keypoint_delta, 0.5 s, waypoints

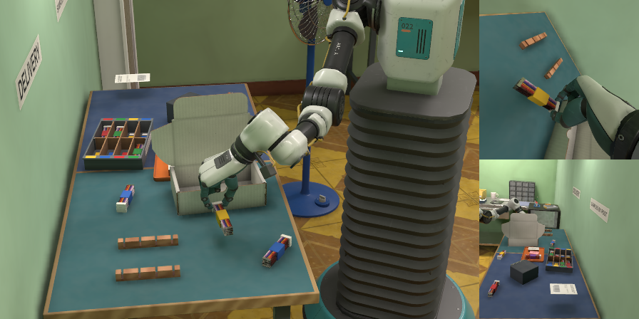R -59 803 1354, -6 96 28, -97 0 -23, 9, tips 15 28 124, 18 61 126, 6 44 64, -10 41 57, -22 41 51. Base. Camera 881, 0 46 89, 100 1 0

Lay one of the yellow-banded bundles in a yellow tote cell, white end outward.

R490484514496497506514498511t504521493i502479492m500501498r499502499l500501499 B500500500
